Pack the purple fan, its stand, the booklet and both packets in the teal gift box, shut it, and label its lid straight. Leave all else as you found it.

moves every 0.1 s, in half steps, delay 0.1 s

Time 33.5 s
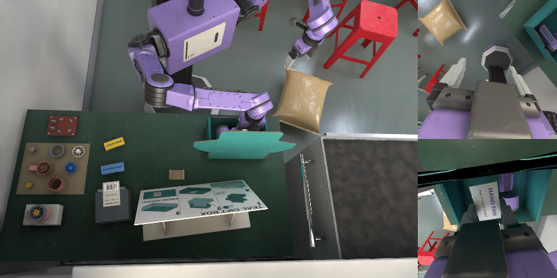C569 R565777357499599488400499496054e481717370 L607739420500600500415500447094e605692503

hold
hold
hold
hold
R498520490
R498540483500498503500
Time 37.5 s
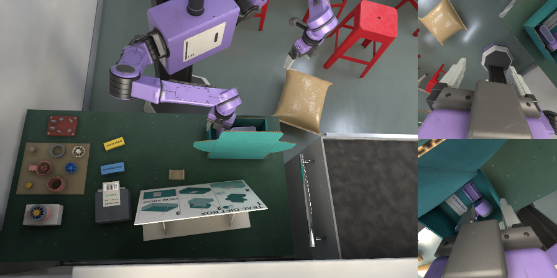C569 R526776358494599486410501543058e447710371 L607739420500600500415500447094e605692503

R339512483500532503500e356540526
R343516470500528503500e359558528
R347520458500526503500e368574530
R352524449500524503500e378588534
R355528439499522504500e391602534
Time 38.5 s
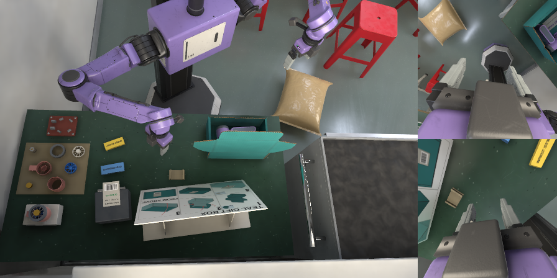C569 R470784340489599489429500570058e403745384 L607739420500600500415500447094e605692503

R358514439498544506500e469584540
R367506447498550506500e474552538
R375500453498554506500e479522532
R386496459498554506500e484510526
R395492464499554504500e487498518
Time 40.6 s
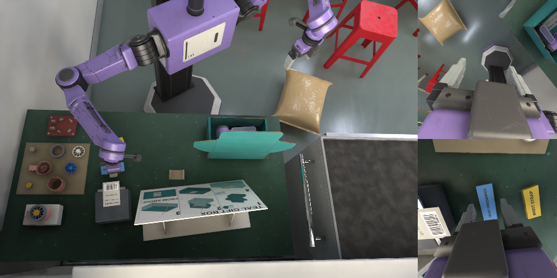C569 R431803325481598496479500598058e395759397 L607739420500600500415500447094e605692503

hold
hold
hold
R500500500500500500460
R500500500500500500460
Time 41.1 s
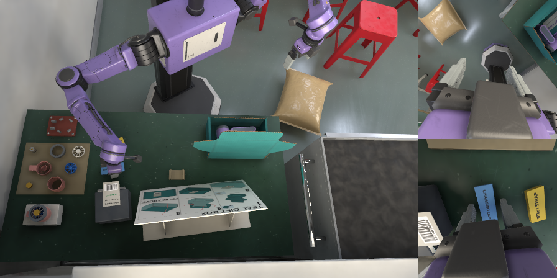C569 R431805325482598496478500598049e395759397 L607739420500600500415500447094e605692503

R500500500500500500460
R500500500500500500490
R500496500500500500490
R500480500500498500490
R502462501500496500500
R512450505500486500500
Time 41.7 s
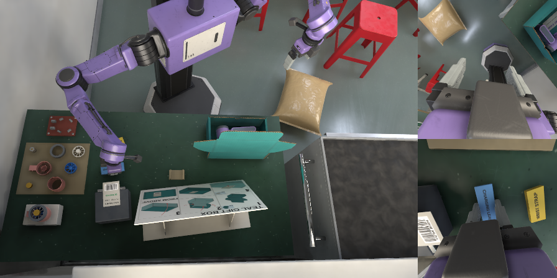C569 R431804325482598496478500598034e395759397 L607739420500600500415500447094e605692503

R525450511500476500500
R552454522500462500500
R578456531500456500500
R603458545500452500500
R621460552500452500500
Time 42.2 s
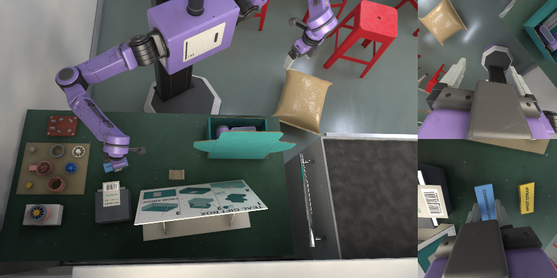C569 R439794328483598492459500591034e395757395 L607739420500600500415500447094e605692503

R629464558502452501500
R633466559502454501500
R633468559501456498500
R635468560501458498500
R635470560501460498500
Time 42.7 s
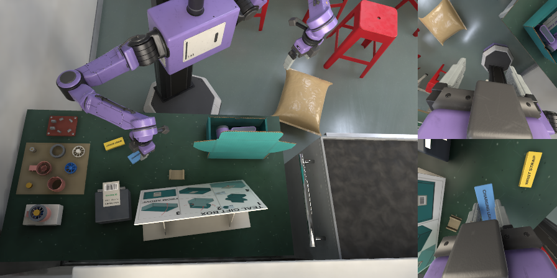C569 R464787339485598487433500574034e401749386 L607739420500600500415500447094e605692503

R635470563501462498500
R636470562501464498500
R636470559501464498500
R638470556501464498500e598430441
R640472551500464497500e610436446
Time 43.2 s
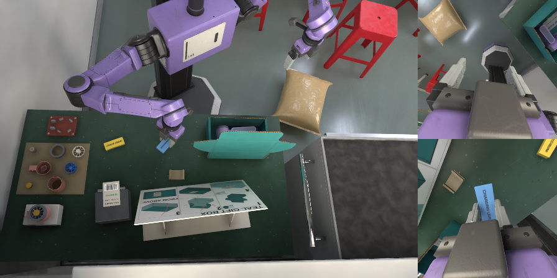C569 R490781350489598484417499555034e416735373 L607739420500600500415500447094e605692503

R643474547500464497500e618444450
R646476541500464497500e625450456
R648480532501464498500e632456464
R650482523501466498500e637468471
R652488515500466497500e639480478
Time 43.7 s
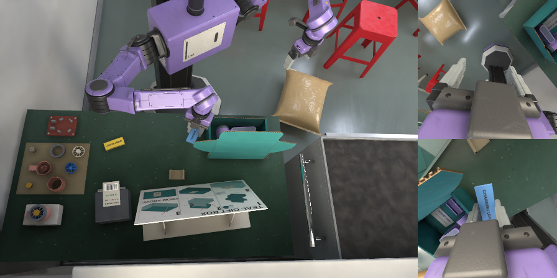C569 R517777358492598482406499534034e440725365 L607739420500600500415500447094e605692503

R654492506500466497500e638490485
R653496498500466497500e638502490
R654500490500468497500e638512498
R649504487500470497500e631522505
R639506483500472497500e623526512
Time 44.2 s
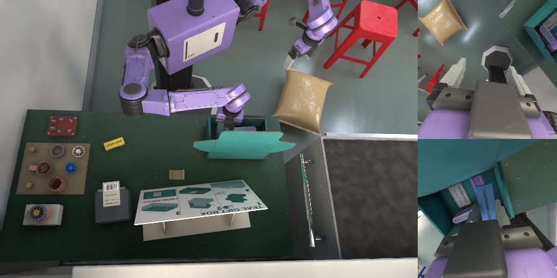C569 R546775358496598482401499512034e467725363 L607739420500600500415500447094e605692503

R615506484500476497500
R588504485498482496500
R555504491
hold
hold
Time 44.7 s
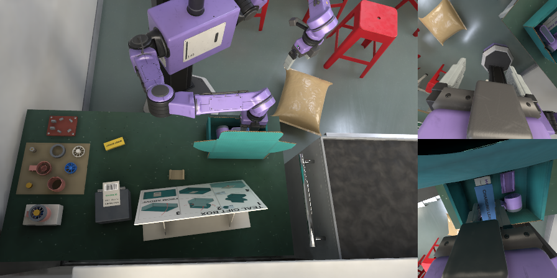C569 R565776356500598481400499499034e482728365 L607739420500600500415500447094e605692503

hold
R501500498500500500500
hold
hold
hold
R499526489
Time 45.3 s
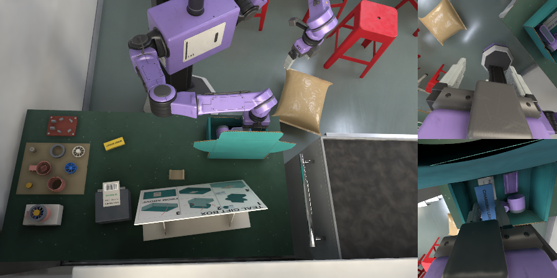C569 R566777356500598481400500499034e482728365 L607739420500600500415500447094e605692503

R500554479e501532490
R500588479e500552484
R500608484e500560484
R499608494e499558486
R498598499e501550490
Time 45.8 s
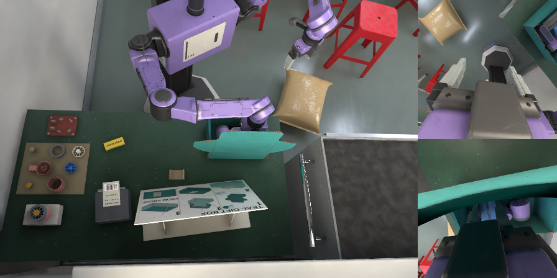C569 R566789353500598481400500499034e482736363 L607739419500600500415500447094e605692503

R499576502e501540493
R499558502
R500534500
R500518500
hold
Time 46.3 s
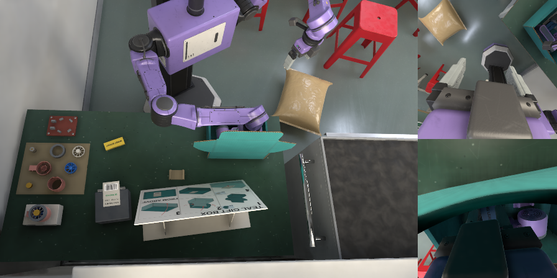C569 R566803353500598481400500499034e482742362 L607739420500600500415500447094e605692503

hold
hold
R500500500500500500513
hold
hold
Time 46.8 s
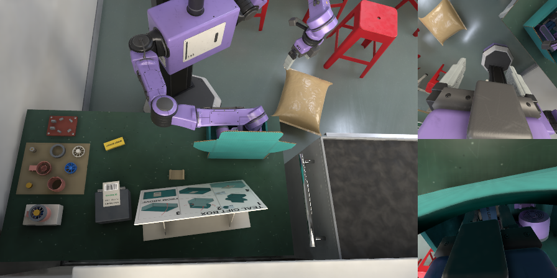C569 R566803353500598481400500499047e482742362 L607739420500600500415500447094e605692503

hold
R499494502
R500470500
R500438500e499470504
R500400500e501450508
R494376501500502500500e494440510
R467380502500510500500e472436505
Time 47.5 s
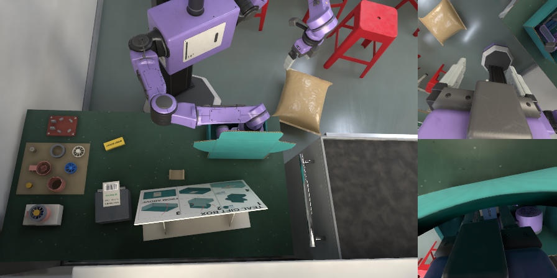C569 R566794353500598481400500498047e482736363 L607739420500600500415500447094e605692503

R432402503502518501500e442442498
R392434504502522501500e404452490
R366462505502522501507e377466488
R347480505502520501500e360480490
R341492506502518501500e352494496
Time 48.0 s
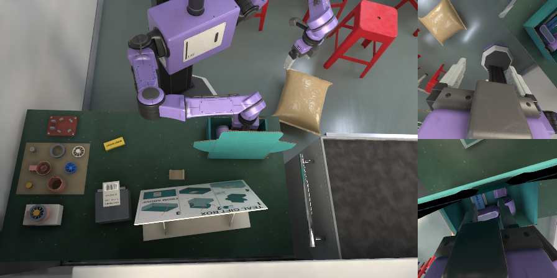C569 R550777353499598481400501509054e464727362 L607739420500600500415500447094e605692503

R339496506502516501500e349502507
R339500506500516503500e348510517
R339502506500514503500e349520528
R339504506500516503500e351530538
R338504503502516501500e354538550
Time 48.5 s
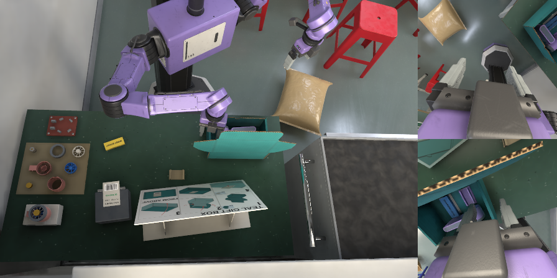C569 R520776354497598481402501520054e435729365 L607739420500600500415500447094e605692503

R340506502503518503500e358552558
R341506500503520503500
R339508499502522504500
R339510496500526503500
R339510496500528503500
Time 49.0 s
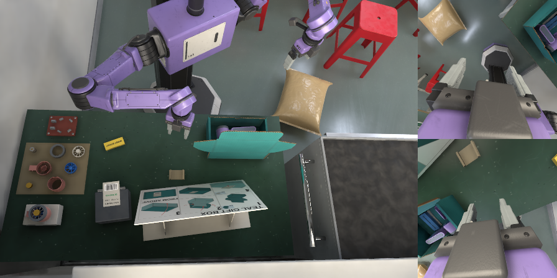C569 R489777354495598482405501532054e408741379 L607739420500600500415500447094e605692503

R339512493500532503500
R340514492502536501500
R343518489502542501500e437576609
R347520490502548501500e445552613
R357522493502552504500e457520605
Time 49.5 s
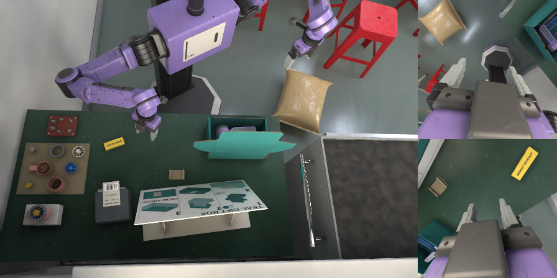C569 R459779353492598484415501552054e393758399 L607739420500600500415500447094e605692503

R373522496502554504500e465500595
R398522501502554504500e472482581
R418520502500556503500e480476561
R438516503500554503500e486466545
R452510501499552502500e489464535
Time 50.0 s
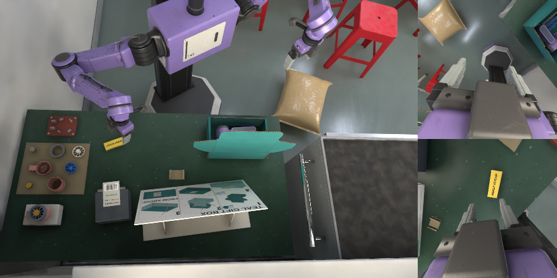C569 R437784353486598489438500579054e388756415 L607739420500600500415500447094e605692503

R466504500499542502500e495466519
R476502498499532502500e497472513
R486500498499520502500
hold
hold
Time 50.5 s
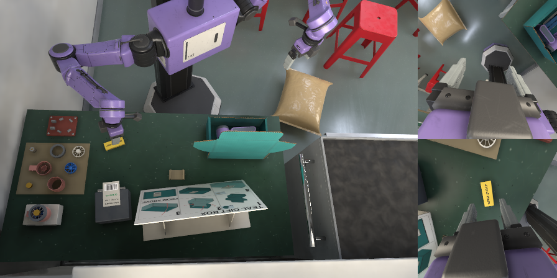C569 R431784353482598492459500591054e387751418 L607739420500600500415500447094e605692503

hold
hold
R500530500e498496506
R500560500e498502512 Le500498500
R500590500
R500602500
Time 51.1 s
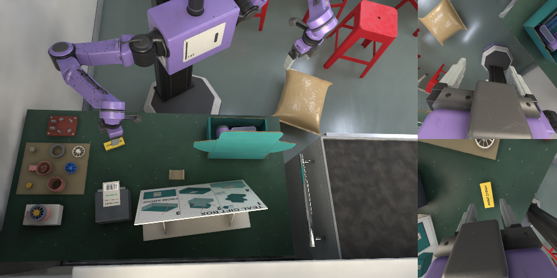C569 R431789353482598493461500592054e387751419 L607739420500600500415500447094e605692503

R500592500501500498500
R502572501
R502544501
hold
hold
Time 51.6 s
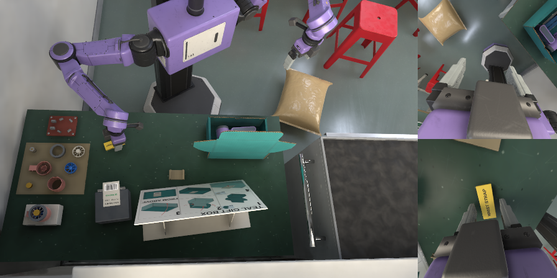C569 R431804353483598493461499592054e387754421 L607739420500600500415500447094e605692503

hold
hold
R500500500500500500460
R500500500500500500460
R500500500500500500467
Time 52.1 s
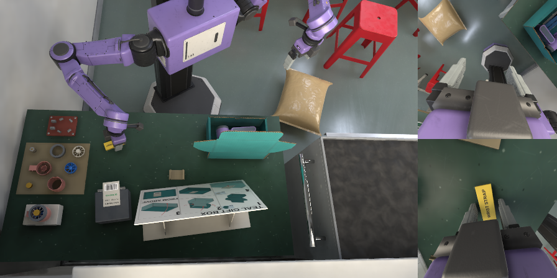C569 R431805353483598493460499592031e387754421 L607739420500600500415500447094e605692503

hold
R500496500
R500478500
R503460500500496500500
R513450500500484500500
R530450499500472500500
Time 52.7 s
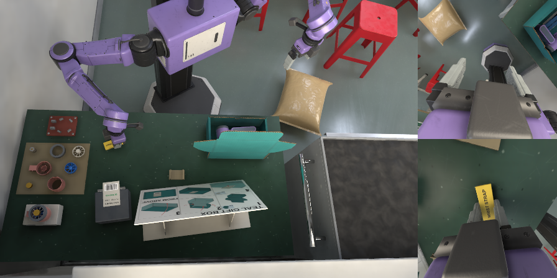C569 R431802353483598493460500591030e387753420 L607739420500600500415500447094e605692503

R557454498500460500500
R585458498500452500500
R614462501500450500500
R635464503500448500500
R647466505500450500500
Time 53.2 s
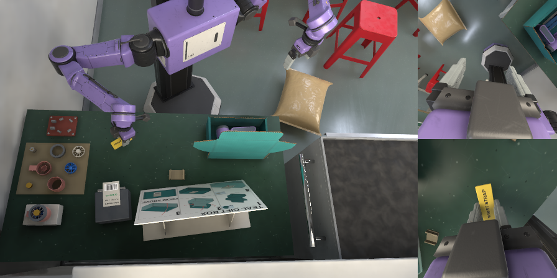C569 R445793352485598488436499577030e389751409 L607739420500600500415500447094e605692503

R653466508500452500500
R653466510501456498500
R653466513500458497500
R653466513500460497500
R653464516498462499500
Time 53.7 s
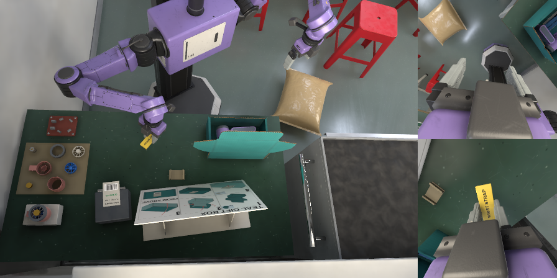C569 R474786354489598485416499554030e403748384 L607739420500600500415500447094e605692503

R655464517498464499500
R654466519500464500500
R655468517500466497500e632456423
R655470517501468498500e635444438
R655472514500470497500e639446452
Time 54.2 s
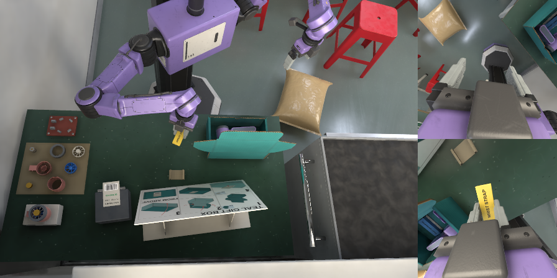C569 R503780357493598483405499532030e428741365 L607739420500600500415500447094e605692503

R654474512500472497500e641460462
R655478507500474497500e644474471
R656484503500476497500e646486481
R657490499498478499500e648496491
R657496496498478499500e645506501
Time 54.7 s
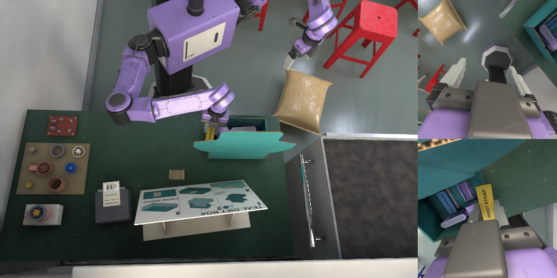C569 R533775358496598482401499514030e456735359 L607739420500600500415500447094e605692503

R653502492500480497500e640516510
R644506487498480496500e631520518
R619510485498484496500e610520521
R591510485497488497500e584518521
R556506489
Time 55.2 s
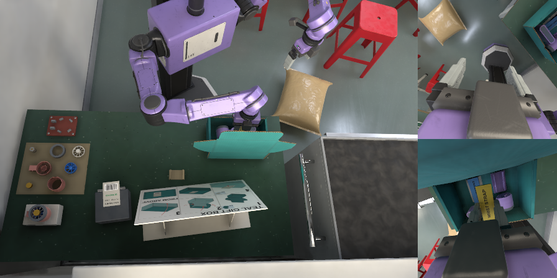C569 R561776357499598482400499501030e481738362 L607739420500600500415500447094e605692503

R528502492
hold
hold
hold
hold
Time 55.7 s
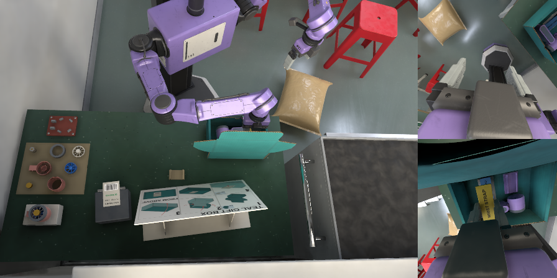C569 R566777356500598481400500499030e484739363 L607739420500600500415500447094e605692503

hold
R501524490
R500548482
R501580480e494550492
R502596486e494560492
R501596493e495564493
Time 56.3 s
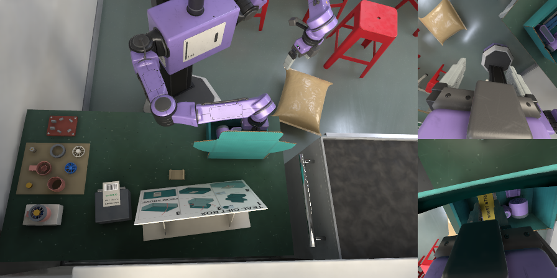C569 R566786353500598481400500499030e483744362 L607739420500600500415500447094e605692503

R498584499
R499566502
R499550502
R500532500
hold
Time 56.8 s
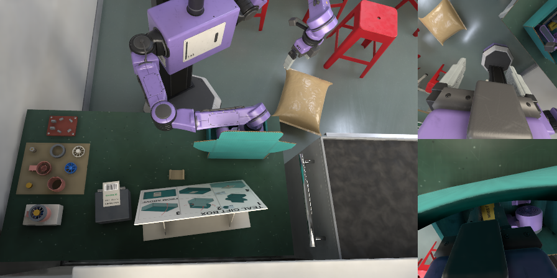C569 R566799353500598481400500499030e483752362 L607739420500600500415500447094e605692503

hold
hold
hold
R500498500500500500513 L504496493500510500460e513510490
R500494500 L508494484500520500460e527518481
R500470500 L514490470500534500460e538528467
